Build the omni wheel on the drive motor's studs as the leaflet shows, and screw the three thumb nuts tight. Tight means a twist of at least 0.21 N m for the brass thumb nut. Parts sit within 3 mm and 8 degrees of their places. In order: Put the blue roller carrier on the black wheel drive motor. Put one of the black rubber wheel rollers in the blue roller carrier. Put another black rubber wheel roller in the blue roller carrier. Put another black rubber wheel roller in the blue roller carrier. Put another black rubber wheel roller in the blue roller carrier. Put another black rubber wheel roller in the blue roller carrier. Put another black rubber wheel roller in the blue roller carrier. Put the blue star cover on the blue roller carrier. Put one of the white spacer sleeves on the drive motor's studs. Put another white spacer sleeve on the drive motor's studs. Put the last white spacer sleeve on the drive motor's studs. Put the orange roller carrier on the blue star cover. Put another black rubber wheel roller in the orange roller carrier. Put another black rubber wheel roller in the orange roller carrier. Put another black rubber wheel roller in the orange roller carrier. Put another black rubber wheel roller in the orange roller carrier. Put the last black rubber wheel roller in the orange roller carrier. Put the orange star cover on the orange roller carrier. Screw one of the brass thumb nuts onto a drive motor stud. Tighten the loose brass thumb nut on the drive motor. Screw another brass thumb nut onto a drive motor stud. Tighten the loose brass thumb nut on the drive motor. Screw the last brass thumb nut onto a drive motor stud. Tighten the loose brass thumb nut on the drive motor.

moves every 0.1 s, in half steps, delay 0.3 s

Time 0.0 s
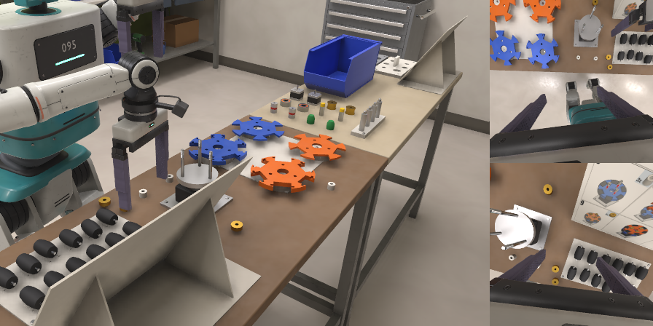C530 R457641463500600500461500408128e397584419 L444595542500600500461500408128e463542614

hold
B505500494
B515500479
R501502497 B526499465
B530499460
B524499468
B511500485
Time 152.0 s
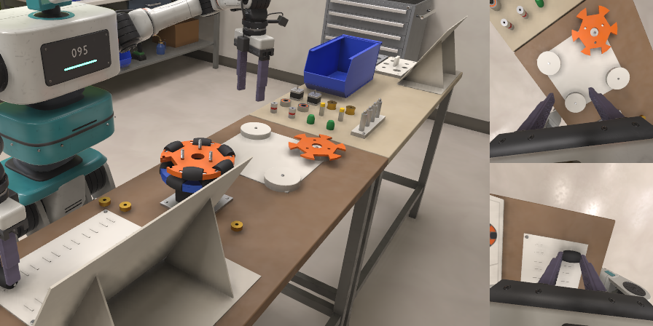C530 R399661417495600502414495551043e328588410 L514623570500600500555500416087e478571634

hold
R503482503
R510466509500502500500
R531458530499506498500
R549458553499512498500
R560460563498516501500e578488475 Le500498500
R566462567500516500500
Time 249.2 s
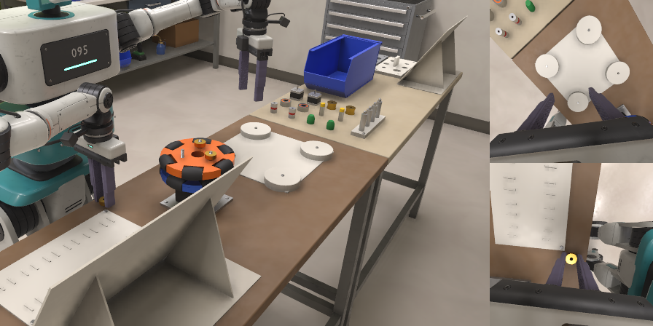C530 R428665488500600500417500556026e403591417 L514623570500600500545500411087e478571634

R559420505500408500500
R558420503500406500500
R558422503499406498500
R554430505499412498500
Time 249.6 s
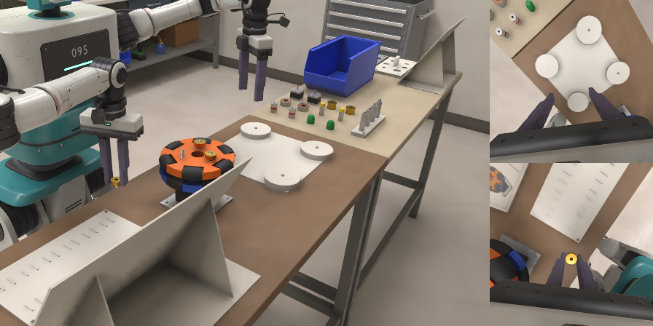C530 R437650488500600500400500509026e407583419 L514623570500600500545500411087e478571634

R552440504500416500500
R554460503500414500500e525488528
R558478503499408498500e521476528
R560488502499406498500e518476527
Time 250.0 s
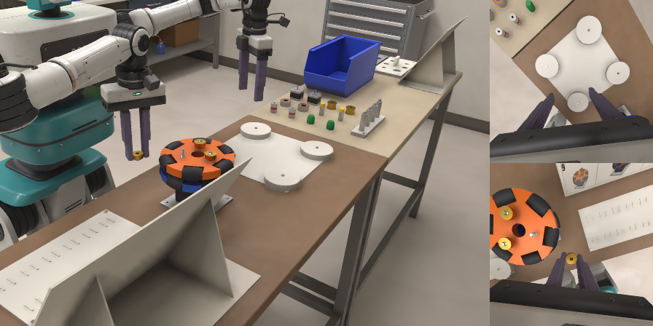C530 R450632489500600500418500443026e412576425 L514623570500600500545500411087e478571634

R558490503499406498500e524492531
R556492504499408498500e524502529
R552494504499416498500
R536502502499442498500
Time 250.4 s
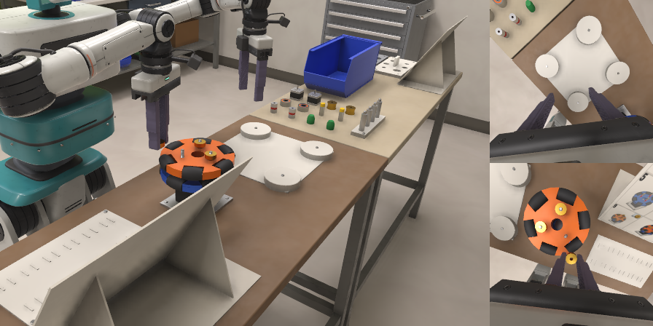C530 R462626490499600500474500403026e418572431 L514623570500600500545500411087e478571634

R520510500499468498500
R509508500501486497500
hold
R500500500500500500500
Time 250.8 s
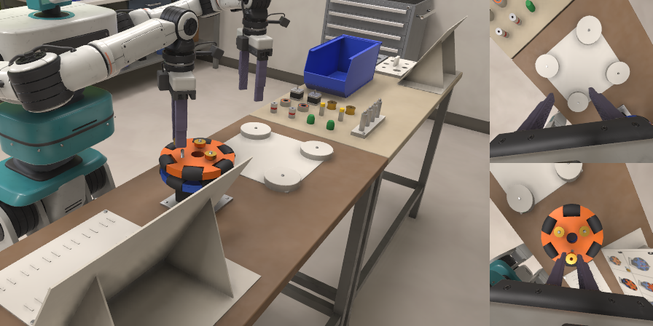C530 R473625490499600500533500405026e422573437 L514623570500600500545500411087e478571634

hold
R500502500
R500506500
R500510500
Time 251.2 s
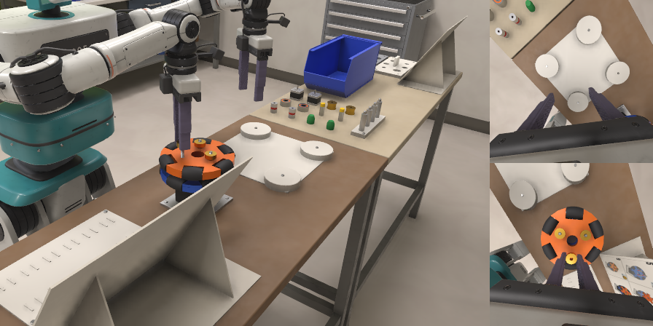C530 R474626490501600500538500408026e423574438 L514623570500600500545500411087e478571634

R500514500
R500516500
R500518500
R500514500
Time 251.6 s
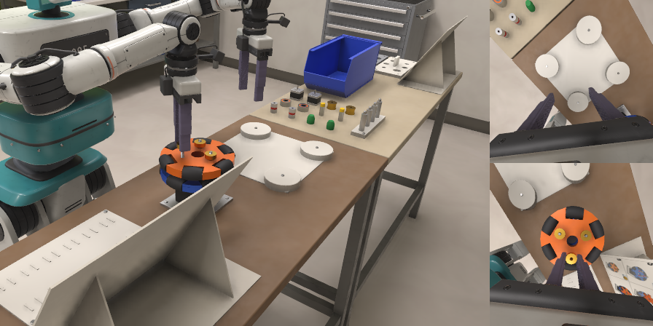C530 R474627491500600500538500408026e423574438 L514623570500600500545500411087e478571634

R500508500
hold
hold
R500502500500544500500
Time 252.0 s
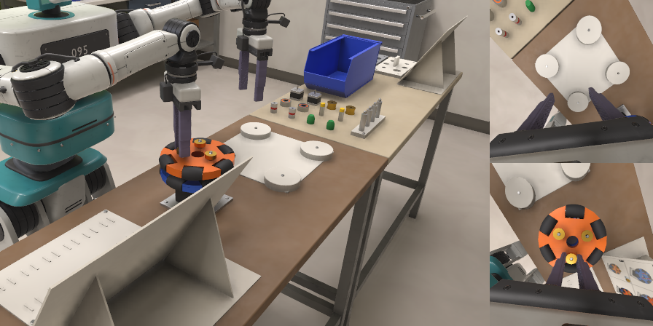C530 R474631490500600500538500408026e423576437 L514623570500600500545500411087e478571634

R500504500500590500500
R502504499502606499500
R502504499502606499500
R502504499500606500500
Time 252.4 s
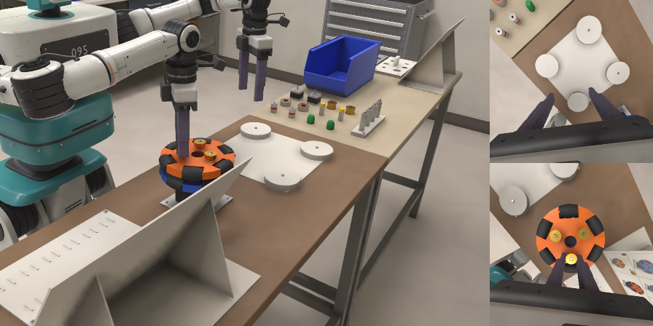C530 R474631491500600500516500401026e423576437 L514623570500600500545500411087e478571634

R502502499500608500500
R502502499502608499500
R502504499502606499500
R502504499500606500500
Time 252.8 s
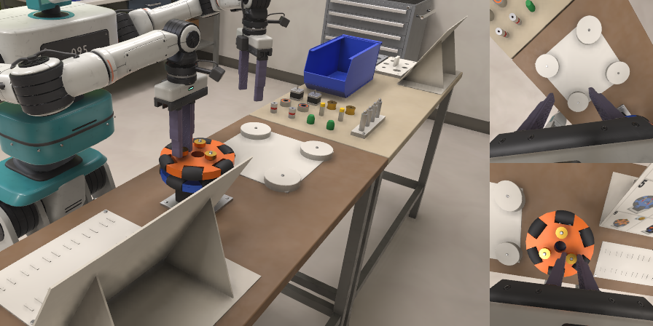C530 R474631491500600500439500421026e423575437 L514623570500600500545500411087e478571634

R502504499500606500500e496484500
R500504500500606500500
R500504500500606500500
R500504500500606500500
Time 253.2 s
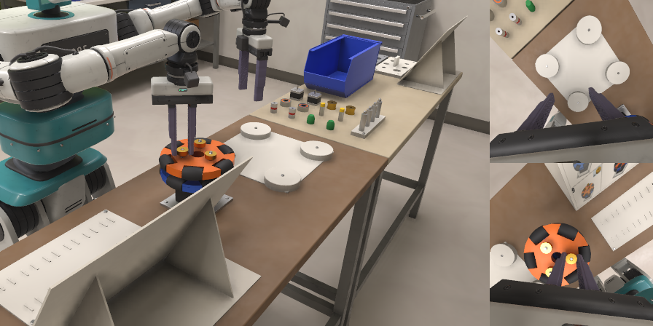C530 R474631491500600500400500490026e422573437 L514623570500600500545500411087e478571634

R500504500500606500500
R500504500500606500500
R500502500500606500500
R500502500500606500500
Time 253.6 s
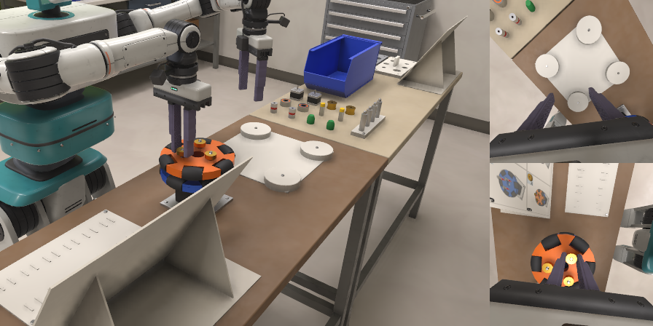C530 R474631491500600500425500566026e422570437 L514623570500600500545500411087e478571634

R500504500500606500500
R500504500500604500500
R500504500500604500500
R500504500500606500500
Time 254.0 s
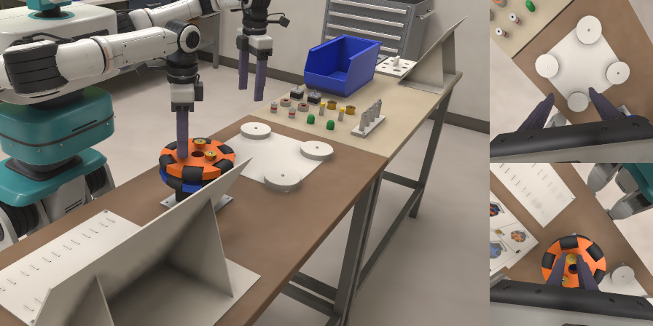C530 R474631491500600500497500600026e421567438 L514623570500600500545500411087e478571634

R500504500500606500500e495478504
R500504500500606500500
R500504500500606500500
R500504500500604500500
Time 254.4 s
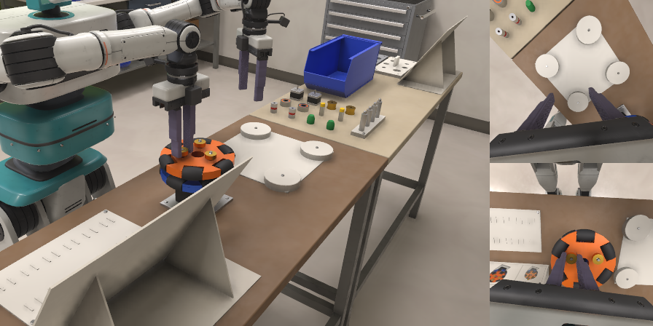C530 R474631490500600500570500571026e420564438 L514623570500600500545500411087e478571634

R500504500500598500500
R500504500500560500500
R500504500500520500500
hold
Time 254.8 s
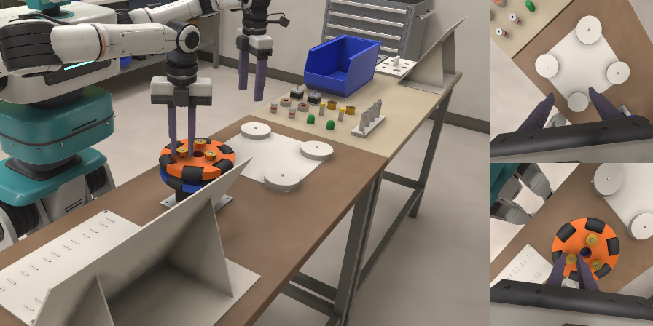C530 R474631490500600500600500499026e419559439 L514623570500600500545500411087e478571634

hold
R500504500500498500510
R500504500500498500508
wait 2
R500500500500492500500
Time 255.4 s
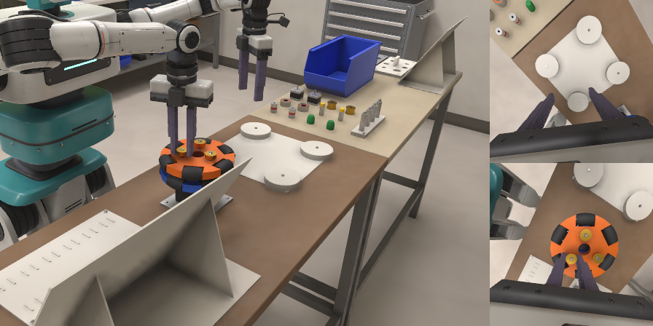C530 R474631490500600500598500481026e419558440 L514623570500600500545500411087e478571634

R500498500500456500500
R500498500500416500500
R502500499500398500500
R500500500500396500500
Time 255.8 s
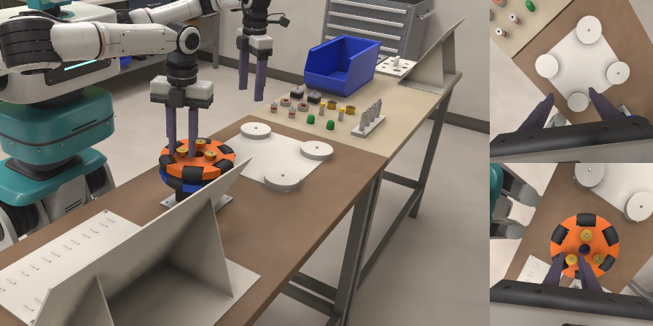C530 R474632491500600500599500483034e419558440 L514623570500600500545500411087e478571634

R500500500500396500500
R500500500500396500500
R500500500500396500500
R501500502500396500500
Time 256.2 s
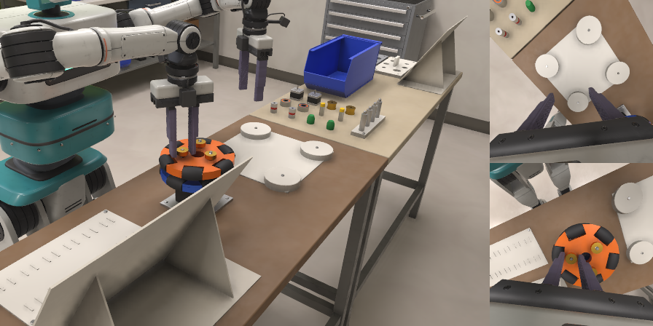C530 R474631490500600500585500552034e420562439 L514623570500600500545500411087e478571634

R500500500500396500500
R500500500502396499500
R500500500500396500500
R500500500500396500500e503506501
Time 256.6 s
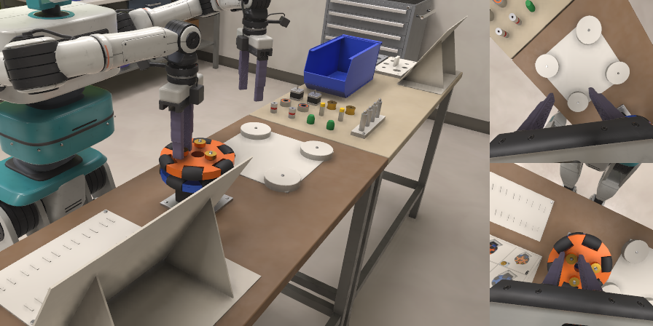C530 R474631490500600500522500598034e421566438 L514623570500600500545500411087e478571634

R500500500500396500500
R500500500500396500500
R500500500500396500500
R500500500500396500500
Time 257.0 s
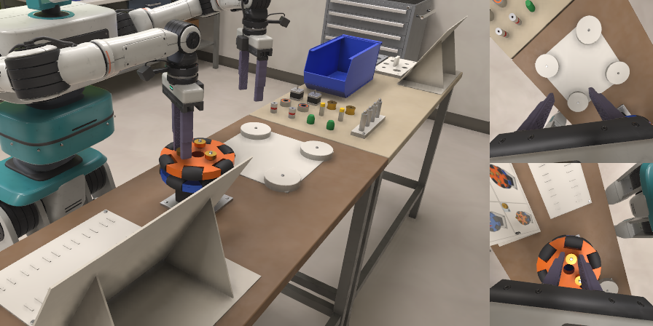C530 R474631491500600500444500583034e421569437 L514623570500600500545500411087e478571634

R500500500500396500500
R500500500500396500500
R500500500500396500500
R500500500500396500500
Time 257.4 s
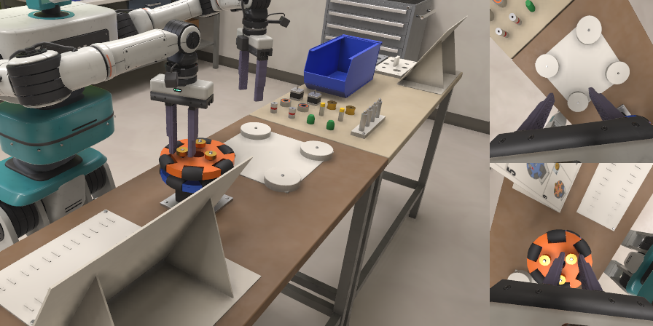C530 R474631491500600500402500517034e422571437 L514623570500600500545500411087e478571634

R500500500500396500500
R500500500500396500500
R500500500500396500500
R500500500499396498500
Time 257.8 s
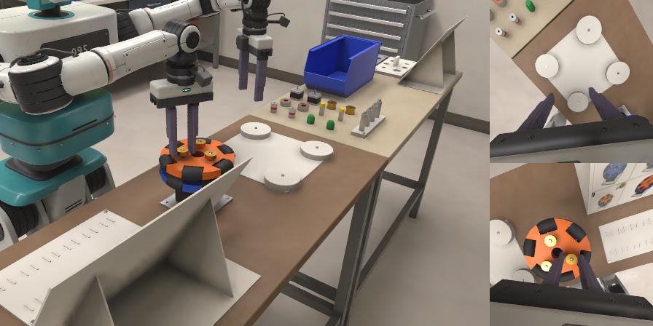C530 R474631490500600500419500441034e422574437 L514623570500600500545500411087e478571634

R500500500499396498500
R500498500498404501500
R500500500498440501500
hold
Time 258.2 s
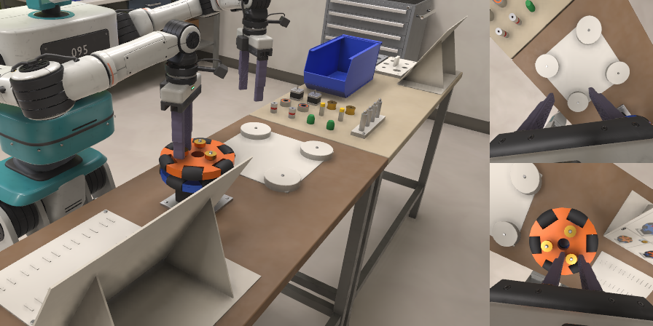C530 R474631490501600501487501401034e423576437 L514623570500600500545500411087e478571634

R500500500500498500500
R500500500500500500480
hold
hold
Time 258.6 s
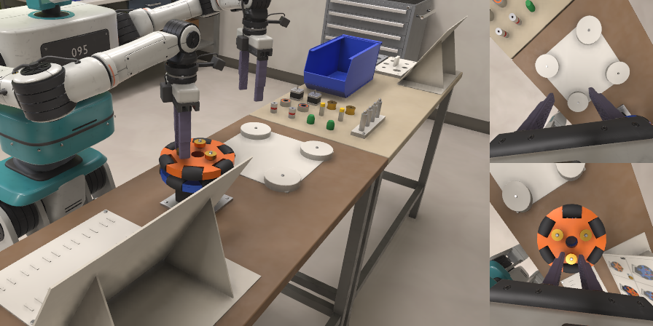C530 R474631491500600500533500406034e423577437 L514623570500600500545500411087e478571634

hold
hold
hold
R500500500500508500500
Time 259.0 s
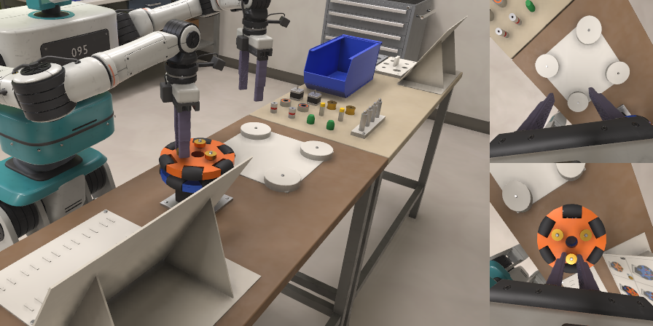C530 R474631491500600500533500406026e423577437 L514623570500600500545500411087e478571634

R500500500500546500500
R500500500500586500500
R500500500500602500500e498486501
R500500500500604500500
R500500500500606500500
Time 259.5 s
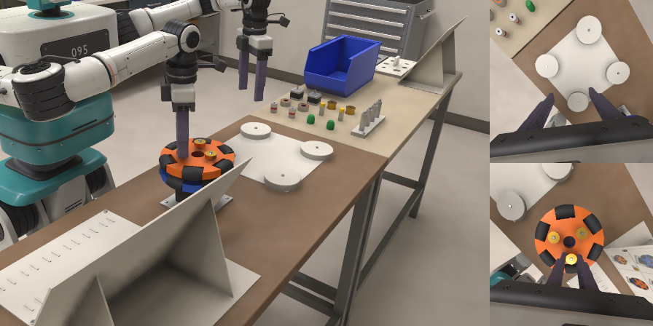C530 R474631491500600500509500400026e423577437 L514623570500600500545500411087e478571634

R500500500500606500500
R500500500502606499500
R500500500502606499500
R500500500500604500500
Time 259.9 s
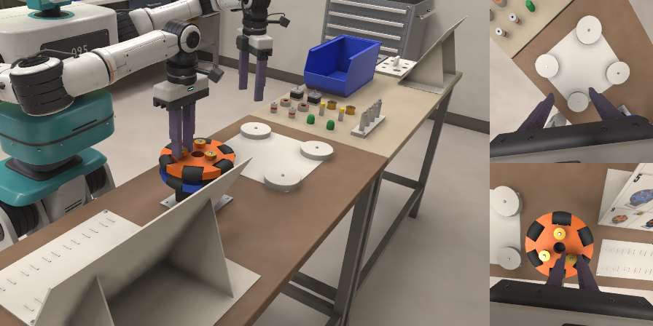C530 R474631491500600500434500425026e423574437 L514623570500600500545500411087e478571634

R500500500500604500500
R500500500500606500500
R500500500500606500500e496482502
R500500500500606500500
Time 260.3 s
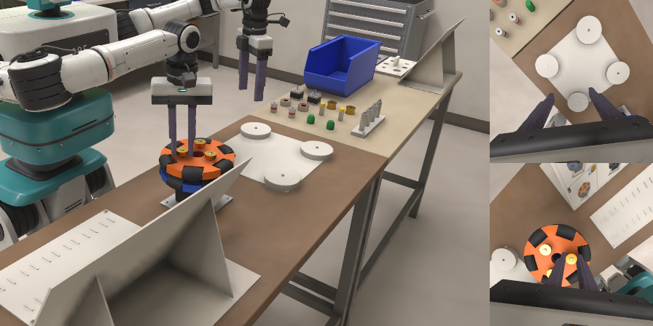C530 R474631491500600500400500496026e422573437 L514623570500600500545500411087e478571634

R500500500500606500500
R500500500500606500500
R500500500500604500500
R500500500500604500500
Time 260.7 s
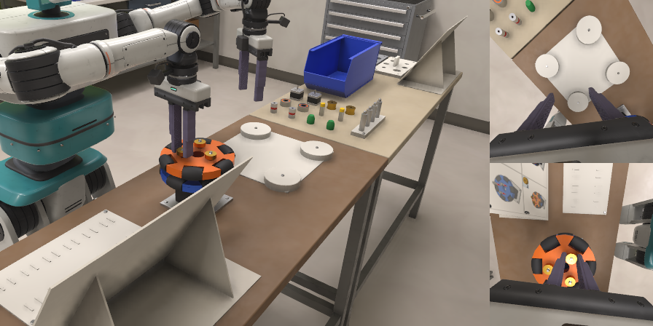C530 R474631491500600500429500571026e421570437 L514623570500600500545500411087e478571634

R500500500500606500500
R500500500500606500500
R500500500500606500500
R500500500500606500500
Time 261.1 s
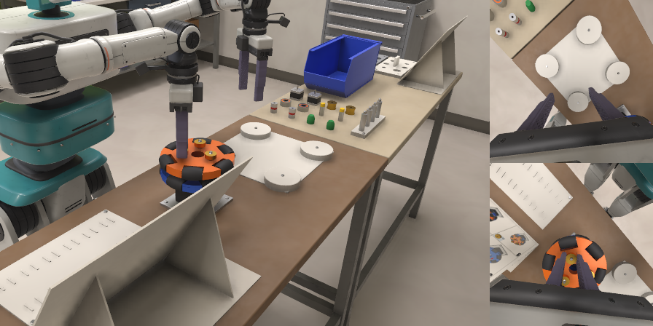C530 R474631491500600500502500600026e421567438 L514623570500600500545500411087e478571634

R500500500500606500500
R500500500500606500500e493476505
R500500500500604500500
R500500500500604500500
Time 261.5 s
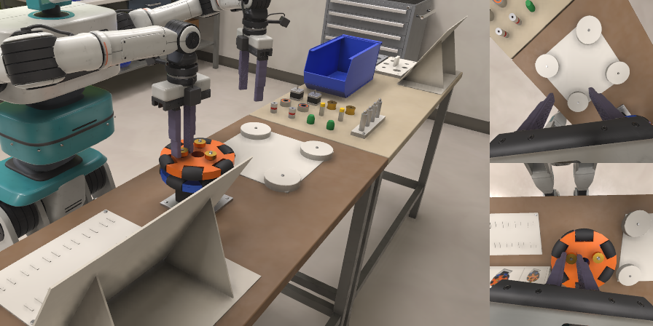C530 R474631491500600500575500566026e420564438 L514623570500600500545500411087e478571634

R500500500500598500500
R500500500500560500500
R500500500500520500500
hold
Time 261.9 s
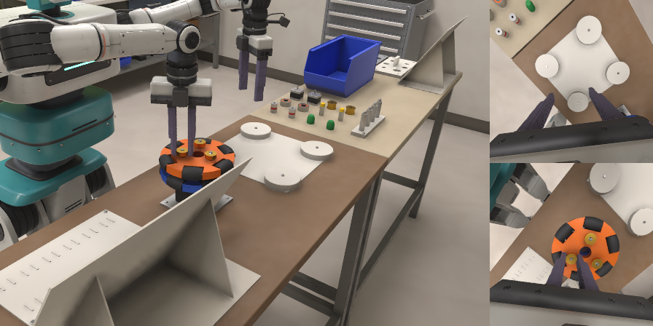C530 R474631491500600500600500492026e419559439 L514623570500600500545500411087e478571634

hold
R500500500500500500510
R500500500500500500508
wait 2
R500500500500492500500
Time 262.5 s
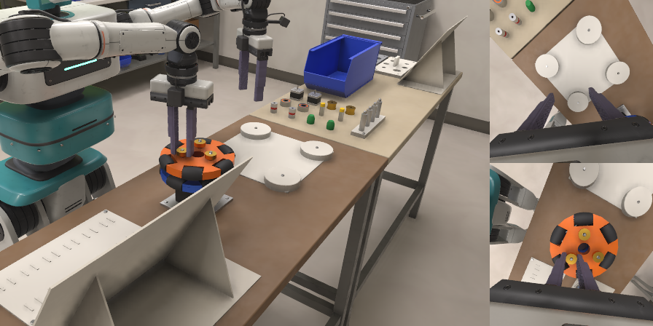C530 R474631491500600500597500475026e419558440 L514623570500600500545500411087e478571634

R500500500500456500500
R500500500500416500500
R501500497500400500500
R502500499500396500500
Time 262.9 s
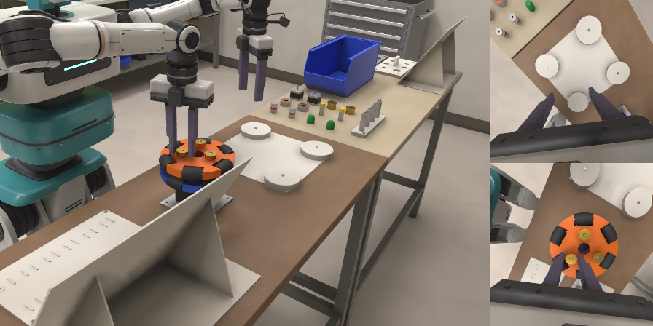C530 R474631491500600500597500477034e419558440 L514623570500600500545500411087e478571634

R500500500499396498500
R498500501499396498500
R500500500500396500500
R500500500500396500500
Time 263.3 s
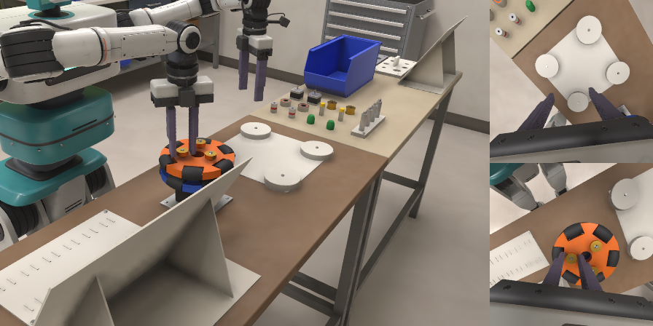C530 R474631490500600500588500547034e420562439 L514623570500600500545500411087e478571634

R500500500500396500500
R500500500500396500500
R502500499500396500500
R500500500500396500500
